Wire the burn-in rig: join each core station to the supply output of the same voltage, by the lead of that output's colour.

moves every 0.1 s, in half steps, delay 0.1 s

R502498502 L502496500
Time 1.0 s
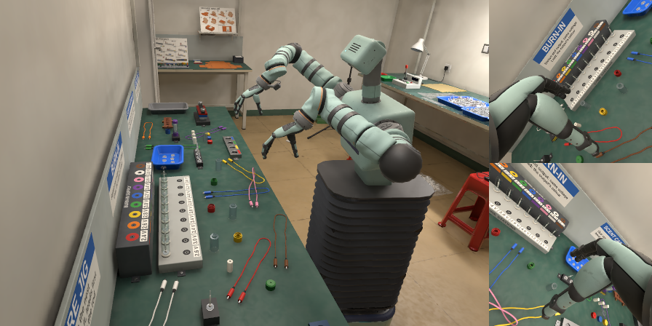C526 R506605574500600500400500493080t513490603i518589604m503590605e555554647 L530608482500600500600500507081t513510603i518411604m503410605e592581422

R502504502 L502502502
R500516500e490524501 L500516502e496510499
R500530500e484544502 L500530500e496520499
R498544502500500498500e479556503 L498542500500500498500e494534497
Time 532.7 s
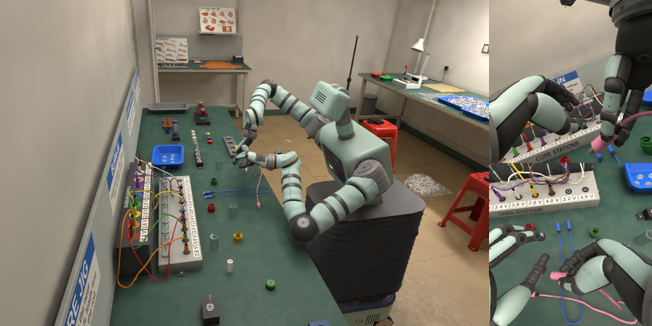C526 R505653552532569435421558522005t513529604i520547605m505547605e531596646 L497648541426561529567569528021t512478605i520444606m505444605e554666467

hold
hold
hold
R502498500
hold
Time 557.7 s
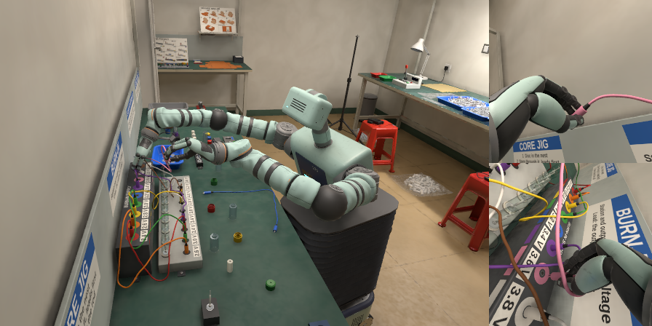C526 R404646520459591499492495400005t513529604i520547606m505547605e474620594 L450598450409538483525582551007t512472604i520453605m505453605e556614427

hold
hold
hold
hold
hold
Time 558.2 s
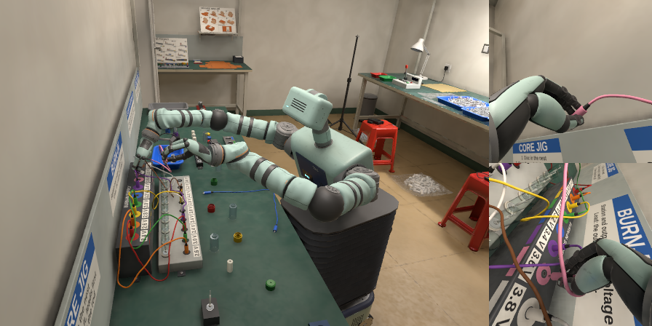C526 R405646520459591499492495400005t513529604i520547606m505547605e474620594 L449598449409537482523583551007t512472604i520453605m505453605e556614427

R502496500
hold
R504496499
hold
hold
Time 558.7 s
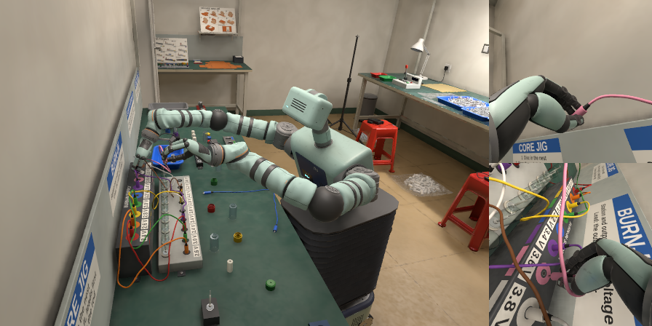C526 R404646520459591499492495400005t513529604i520547606m505547605e474620594 L449598449409537482523583551007t512472604i520453605m505453605e556614427

hold
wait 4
R506500501494498501500 Li499504498m499511494
R508506501490498503500
R508508503490500503500
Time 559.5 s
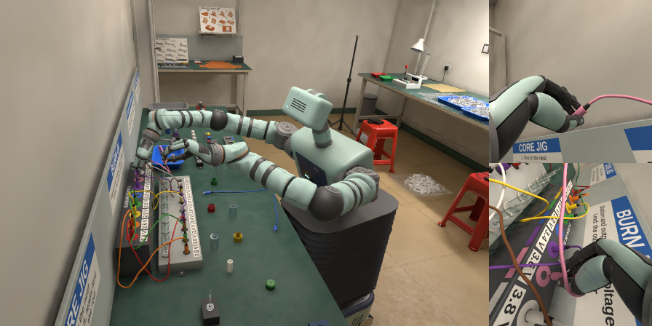C526 R405647520458591495493491401005t513529604i520547606m505547605e474622597 L449598449409537482523582551007t512472604i520453605m506453605e556614427

R506508501
R504506501498500502500
R504504501
L502498498
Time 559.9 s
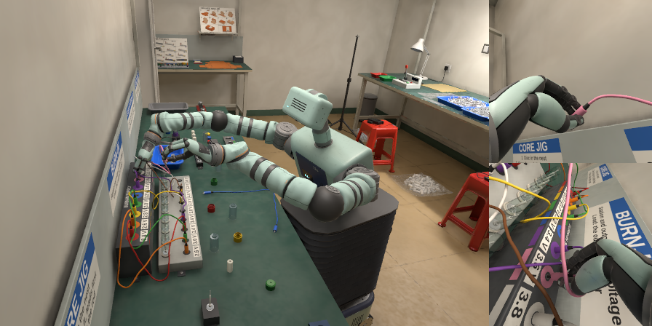C526 R406649520457590492493488401004t513529604i520547606m505546605e474623599 L450598449409537482523583551007t512472604i520452605m506453605e556614427

hold
hold
hold
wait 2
R502494498
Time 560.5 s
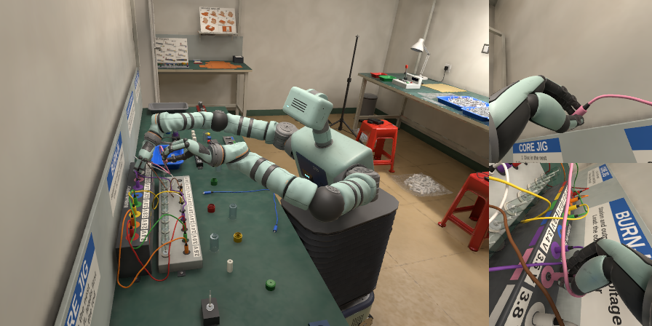C526 R406649520457590492493488401004t513529604i520547606m505546605e474623599 L449598449409537482523583551007t512472604i520453605m506453605e556615427

R502486498500500498500
R500486500505500491500
R502488500510500483500
R502492498512500481500
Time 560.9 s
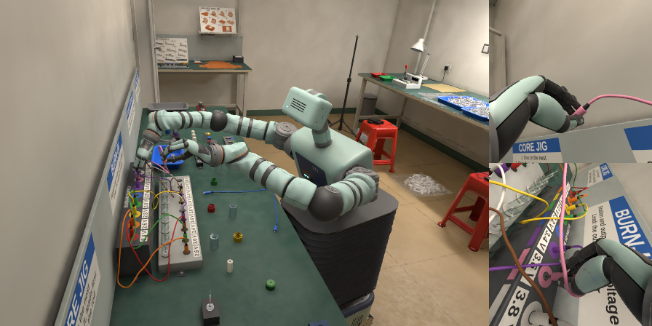C526 R405647520464593495492492401004t513529604i520547606m505546605e474622594 L449598449409537482523583551007t512472604i520452605m506453605e556614427

R502494498512500483500
R502500498507500489500
R504504501
R504506502
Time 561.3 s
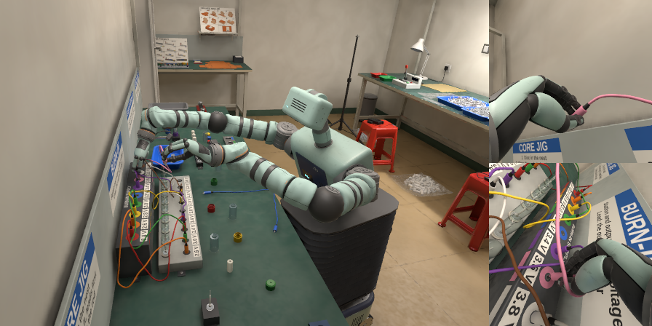C526 R405648520472596501492499400004t513529604i520547606m505546605e474621587 L449598449409537482523582551007t512472604i520453605m506453605e556614427

R504506502
hold
hold
R504500501 Lt501484494i500503499
